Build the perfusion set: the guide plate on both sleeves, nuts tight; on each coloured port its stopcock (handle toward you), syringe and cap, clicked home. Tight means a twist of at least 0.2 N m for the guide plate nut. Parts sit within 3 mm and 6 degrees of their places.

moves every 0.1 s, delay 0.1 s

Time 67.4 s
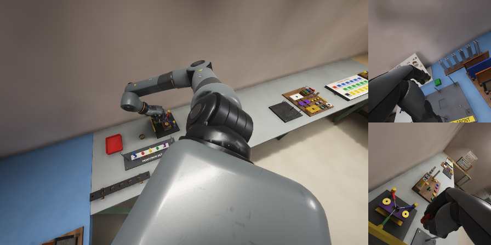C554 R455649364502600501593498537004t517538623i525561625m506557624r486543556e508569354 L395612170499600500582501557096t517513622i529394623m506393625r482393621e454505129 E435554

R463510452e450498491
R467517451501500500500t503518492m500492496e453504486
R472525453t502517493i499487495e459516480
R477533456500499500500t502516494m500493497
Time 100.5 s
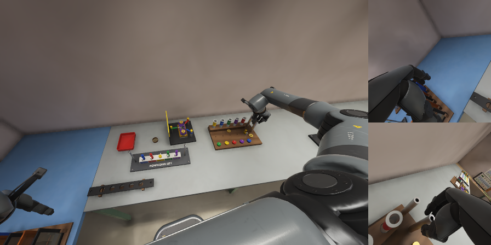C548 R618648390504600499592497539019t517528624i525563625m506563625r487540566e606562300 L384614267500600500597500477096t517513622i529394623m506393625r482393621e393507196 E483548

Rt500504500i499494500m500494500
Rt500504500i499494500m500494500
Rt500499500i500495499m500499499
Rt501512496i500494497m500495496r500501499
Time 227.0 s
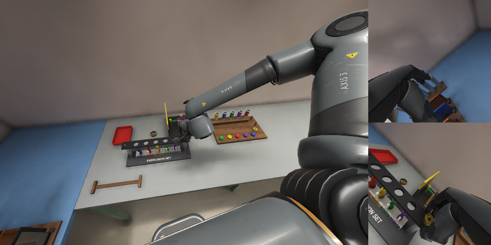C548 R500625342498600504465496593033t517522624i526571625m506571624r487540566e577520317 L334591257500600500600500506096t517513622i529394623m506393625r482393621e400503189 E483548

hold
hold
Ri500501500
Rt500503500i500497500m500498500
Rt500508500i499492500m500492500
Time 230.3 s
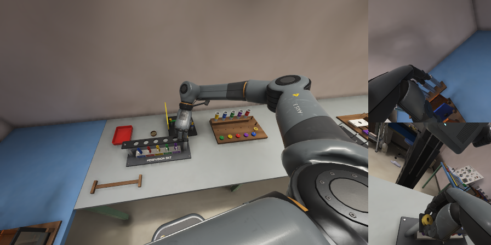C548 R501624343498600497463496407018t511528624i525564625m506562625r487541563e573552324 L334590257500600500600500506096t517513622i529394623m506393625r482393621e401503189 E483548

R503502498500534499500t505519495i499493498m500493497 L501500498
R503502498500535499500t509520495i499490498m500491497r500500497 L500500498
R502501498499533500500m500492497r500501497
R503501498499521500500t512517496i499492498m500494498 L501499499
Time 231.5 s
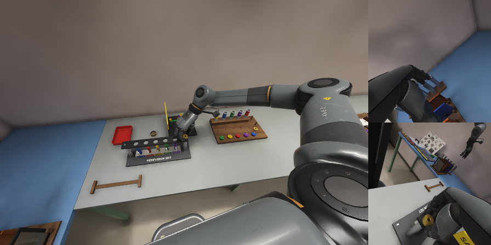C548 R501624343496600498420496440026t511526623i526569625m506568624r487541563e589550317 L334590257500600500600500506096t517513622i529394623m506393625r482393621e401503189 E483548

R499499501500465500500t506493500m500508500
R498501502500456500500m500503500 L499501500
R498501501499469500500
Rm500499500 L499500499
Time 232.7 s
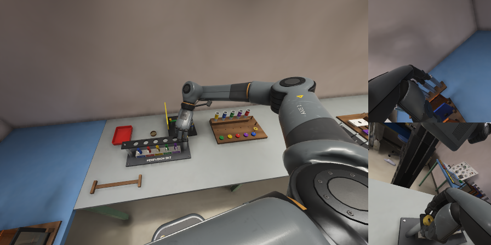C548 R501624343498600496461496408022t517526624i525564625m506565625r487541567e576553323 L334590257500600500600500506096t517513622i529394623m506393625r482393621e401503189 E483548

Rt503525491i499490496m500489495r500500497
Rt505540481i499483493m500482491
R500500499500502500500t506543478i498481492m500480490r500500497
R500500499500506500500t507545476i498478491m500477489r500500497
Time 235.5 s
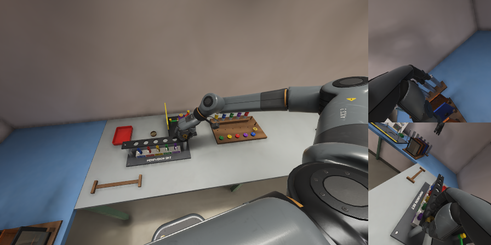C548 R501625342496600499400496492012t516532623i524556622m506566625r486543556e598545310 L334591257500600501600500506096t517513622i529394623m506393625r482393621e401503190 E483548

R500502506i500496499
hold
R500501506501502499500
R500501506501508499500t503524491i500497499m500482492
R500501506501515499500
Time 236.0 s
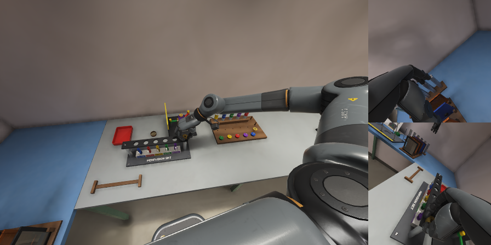C548 R501625342496600499400496495012t516532623i524556623m506566624r486543556e598544310 L334591257500600501600500506096t517513622i529394623m506393625r482393621e400503190 E483548

R500502506501518499500t502522491i500498499m500484493
R500502506501517499500t502522492i500499499m500483493
R501502507500511500500t502521493m500482493
Rt502525489i500498499m500479490
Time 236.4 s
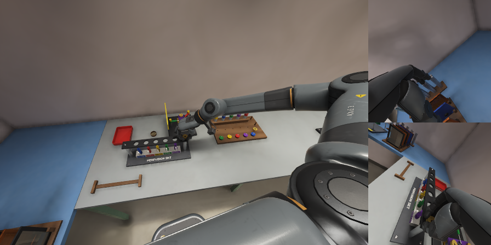C548 R500625341496600501402496517011t516533622i524555622m506566624r486543556e599541309 L334591257500600501600500506096t517513622i529394623m506393625r482393621e401503190 E483548

Rt503526489
Rt503525490m500479491
Rt502519493i500498500m500484494
Rt500507498i500499500m500494498
R502501507501498499500t500499500i500501500m500501500
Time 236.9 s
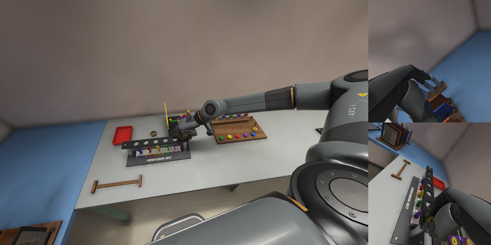C548 R500625341495600500402495518011t517532623i524555622m506566624r486543556e599541309 L334591257500600501600500506096t517513622i529394623m506393625r482393621e401503190 E483548

R502500507501489500500t500499500i500502500
R502499507500479500500t499498500i500502500m500502500
R502499506500466501500t498498500i500501500m500502500
R501499505500456501500t499494500i500505500m500505500r500499502
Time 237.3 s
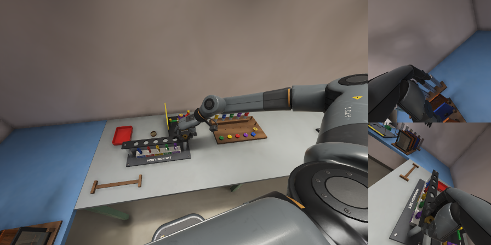C548 R501624342496600499401496488019t517529623i525561623m506569625r486543556e597546310 L334591257500600500600500506096t517513622i529394623m506393625r482393621e401503190 E483548

R501499504500450501500t499492500i501508500r500499505e472515523
R500499503500446501500t500493500i501509501m500502500r500499505e462512526
R500500502500445501500t500497500i501508501r500499505
R499501501499449501500i500503501r500499505
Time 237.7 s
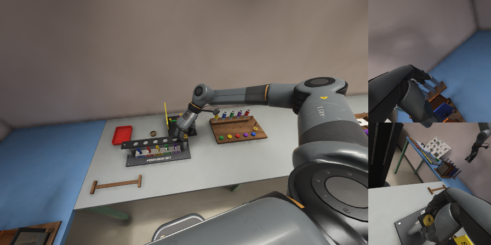C548 R501624343497600498436496423034t516521623i526571624m506572625r487542562e583551320 L334590257500600500600500506096t517513622i529394623m506393625r482393621e401503189 E483548

R500501500499468500500r500499504
R500500499500488499500r500499503
hold
R501499500500499500500
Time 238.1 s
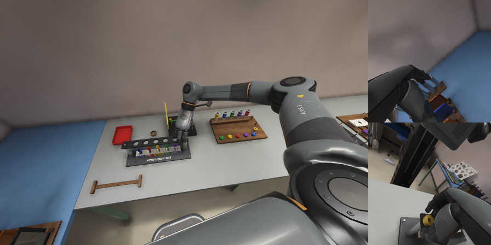C548 R501624343498600497460496408034t516521623i526572625m506572625r487540566e576552323 L334590257500600500600500506096t517513622i529394623m506393625r482393621e401503189 E483548

hold
hold
hold
hold
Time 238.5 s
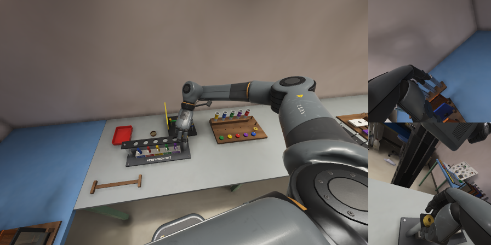C548 R501624343498600496461496408034t516521623i526572625m506572625r487540566e576552323 L334590257500600500600500506096t517513622i529394623m506393625r482393621e401503189 E483548

R500500499
hold
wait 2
Rt500505500i499494500m500494500
Rt500510500i499490500m500489500
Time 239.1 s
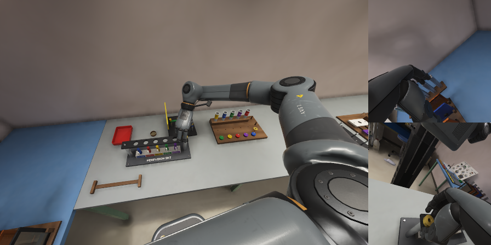C548 R501624343498600496461496408031t516523623i526570625m506571625r487540566e576552323 L334590257500600500600500506096t517513622i529394623m506393625r482393621e401503189 E483548

R500499500t501505499i500497499m500498499
Rt502520494i499491497m500491496r500500498
R499500500500501500500t504535486i499485494m500485492r500500497
R500500499t505540481i498481493m500481491r500500497
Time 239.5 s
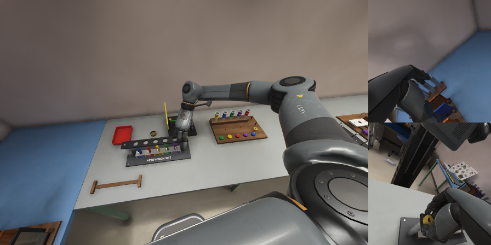C548 R501624343498600496460496408017t517530622i525563623m506564623r487540565e576552323 L334590257500600500600500506096t517513622i529394623m506393625r482393621e401503189 E483548

R499499499500502500500i498481493r500500497
R499500499500506500500t506539480i498481493m500479491r500500497
R499501499500517500500t506540479i498481492m500479490r500500497
R498501499500528500500m500478490r500500497
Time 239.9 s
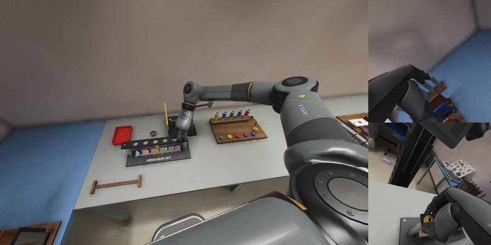C548 R501624343498600497450496414015t517532622i525561623m506565624r487540561e579552322 L334590257500600500600500506096t517513622i529394623m506393625r482393621e401503189 E483548

R498501499500533500500
R498501499500535500500t507538481i499484494m500479491r500501498
R497502500500535500500t508536482i499486494m500480490r500501498 L499501500
R497501501500532500500t509534485i499488496m500480491
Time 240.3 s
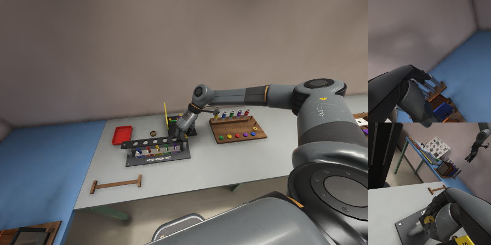C548 R501624342497600498418496443014t513531622i525559623m506566624r487541558e587551317 L334590257500600500600500506096t517513622i529394623m506393625r482393621e400503189 E483548

R497501501500521500500t509532486i499490496m500482492r500501499
Rt509530487m500483492r500501499
R498501502t509529488i499492497m500484493r500501499 L499501502
Rt509528489
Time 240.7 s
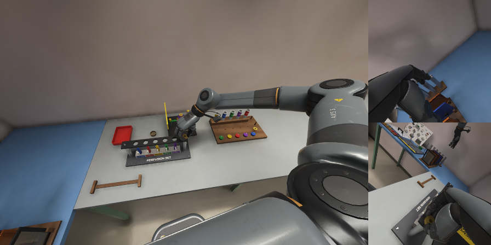C548 R501624342496600498407496463015t513530622i525559623m506565624r486542557e594548313 L334590257500600500600500506096t517513622i529394623m506393625r482393621e401503189 E483548

Rt507522492i500494498m500488495
Rt502508498i500498499m500496498
R499501503500498500500t499500500i500501500m500501500
R499500503500490500500t500499500m500501500
R499498503501480500500t500499500i500502500m500501500e485501512
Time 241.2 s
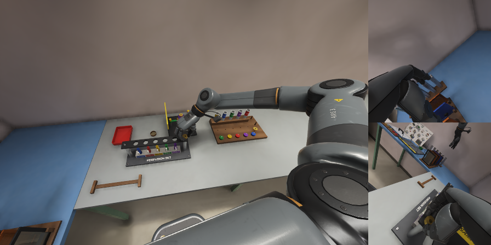C548 R501624342496600498409496460018t513529623i525560623m506567624r486543556e593549314 L334590257500600500600500506096t517513622i529394623m506393625r482393621e401503189 E483548

R498498503501470500500t500498500i500502500m500502500
R498499503500463501500t500494499i501506500m500505500r500499502
R499500502499460501500t502493500i501509501r500499505
R500501501500462500500t503495500i501510501m500502500r500498506
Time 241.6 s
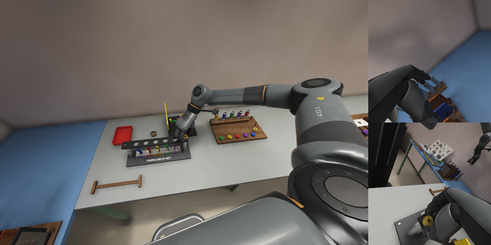C548 R501624343497600497436496423027t513524622i525566623m506570624r487542558e581552321 L334591257500600500600500506096t517513622i529394623m506393625r482393621e401503189 E483548

R500501500500476500500t503499501i500504501r500498506
R500500500500491500500r500499505
hold
hold
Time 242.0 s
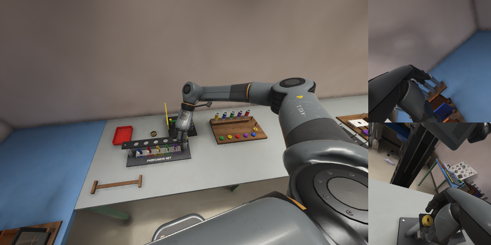C548 R501625343498600496461496408033t517521623i526572624m506571624r487540565e576553323 L334591257500600500600500506096t517513622i529394623m506393625r482393621e401503189 E483548

Rr500500501
hold
Rt500505500i500495500m500495500
Rt500511500i499490500m500490500
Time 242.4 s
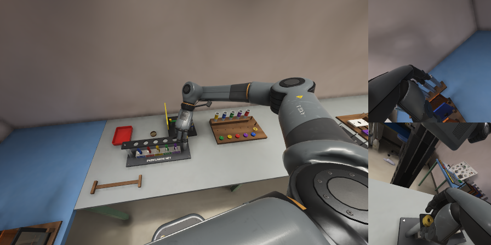C548 R501625343498600496461496408033t517522623i526571624m506571624r487540566e576553323 L334591257500600500600500506096t517513622i529394623m506393625r482393621e401503189 E483548

Rt501511498i500495499m500496499r500500499
Rt500499500i500499500m500500501r500500501
R500501499500501499500t501507498i500495499m500496499r500501500
R500500499500503499500t502525492i499486496m500487495r500501498
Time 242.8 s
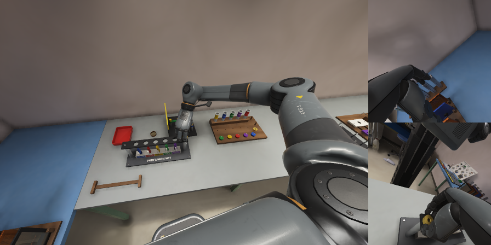C548 R501625343498600496460496408022t517527623i525565624m506566625r487540566e576553323 L334591257500600500600500506096t517513622i529394623m506393625r482393621e401503189 E483548

R500501499500511500500t505541481i498479492m500480490r500500497
R500501499500524500500t506543477i498479491m500479489r500500497
R500502499500530500500t507543477i498478491m500479490r500500497
R499501499500529500500r500500497
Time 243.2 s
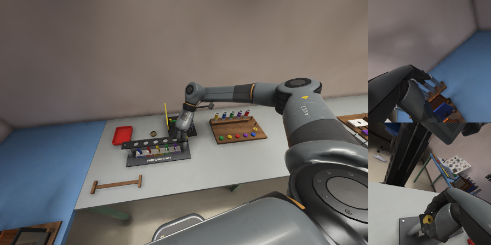C548 R501625343498600497444496417015t515531623i525562624m506563624r487540564e580553321 L334591257500600500600500506096t517513622i529394623m506393625r482393621e401503189 E483548

R499501499500528500500t511541479i498480492r500500497 L499500500
R498501500500528500500t513537482i499483493m500481491r500500497
R498501500500527500500t514532487i499488496m500484493
R499501501500527500500t515527490i499491497m500486495r500501497
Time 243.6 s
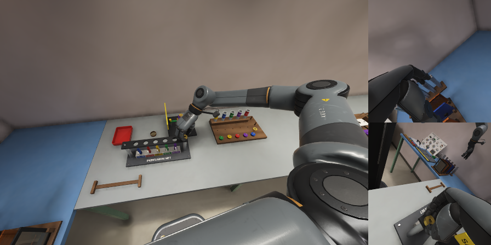C548 R501625342497600498413496451015t509530622i525560623m506564624r487541559e592550314 L334591257500600500600500506096t517513622i529394623m506393625r482393621e400503190 E483548

R499501501500522500500t514523492i499492497m500488495
Rt513520494i499493498m500490496
R499501502t505517494i500495498m500490496r500501499
Rt499518494i499494498m500487495
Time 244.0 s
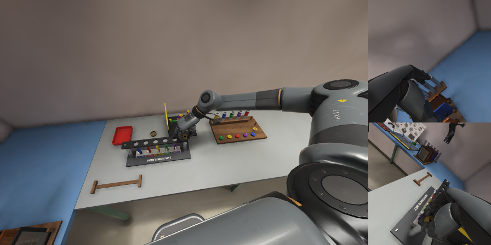C548 R501625342496600499404496473010t524534622i525558623m506564624r487542557e595548312 L334591257500600501600500506096t517513622i529394623m506393625r482393621e400503190 E483548

Rt497519493i499493498m500486494
Rt498510497i500497499m500493497
Rt501500500i500501500m500501500
R500500504501494500500t500499500
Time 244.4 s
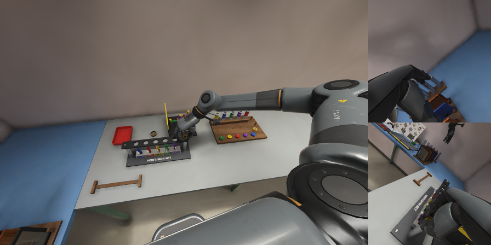C548 R501625342496600499404496473012t524533623i525559623m506565624r486542556e596548312 L334591257500600500600500506096t517513622i529394623m506393625r482393621e400503190 E483548

R500498504500484500500t500499500i500502500m500502500e490501509
R500498504500472500500t499498500i500502500m500502500
R500498503500461501500t499497500i500502500m500503500
R499499502500454501500t496492500i501508500m500505500r500498504
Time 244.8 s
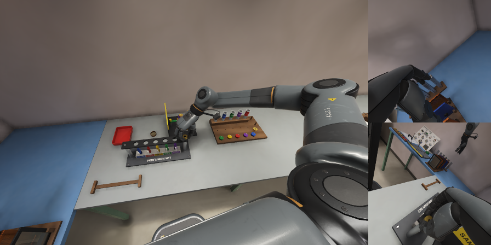C548 R501624342496600498421496439018t524530623i525563624m506568624r486542556e588551317 L334591257500600500600500506096t517513622i529394623m506393625r482393621e400503189 E483548

R499501502500452501500t494491500i501510500r500499505
R499501502500463500500t493491500r500499505
R500500500500481500500t496497501i500503501r500499506
Rr500499505
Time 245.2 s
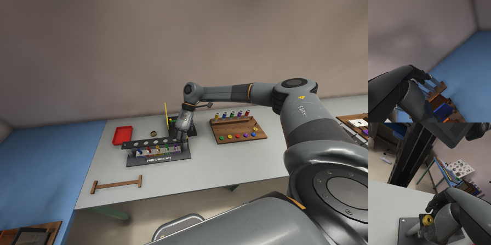C548 R501625343498600496459496409034t518521623i526572624m506572624r487541562e578553322 L334591257500600500600500506096t517513622i529394623m506393625r482393621e401503189 E483548

hold
Rr500500502
hold
Rt500504500i500496500m500498500
